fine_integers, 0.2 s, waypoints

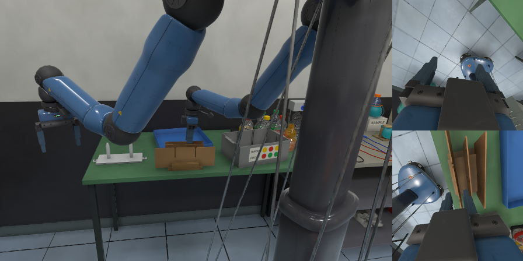R 599 -126 160, 4 8 -100, 89 -46 0, 28. L 551 424 275, 0 0 -100, 0 -100 0, 94. Base. Camera -356 512 636, 76 -54 -35, -57 -82 3
59866,-12642,15960,-26390,-16093,-1105,2832,55143,42355,27483,31414,1,-14,9400,0,0,0

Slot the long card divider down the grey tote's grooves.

59846,-12786,16008,-26413,-16049,-1177,2832,55078,42256,27566,31418,1,-2,9400,2,5,2
